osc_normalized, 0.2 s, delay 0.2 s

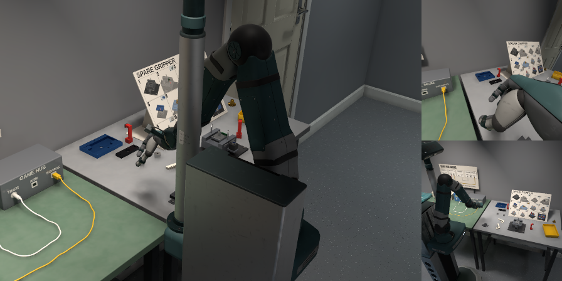R 126 494 163, -37 45 -81, 77 64 0, 21, tips 15 21 124, 16 72 125, 6 43 74. Base. Camera -913 -460 1017, 72 49 -49, 59 -81 6

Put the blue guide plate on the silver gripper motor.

[0.002, 0.000, 0.000, 0.000, 0.000, 0.000, 0.56, 0.000, 0.000, 0.000, 0.000, 0.000, 0.000, 0.000, 0.000, 0.000, 0.182, 0.000, 0.000]
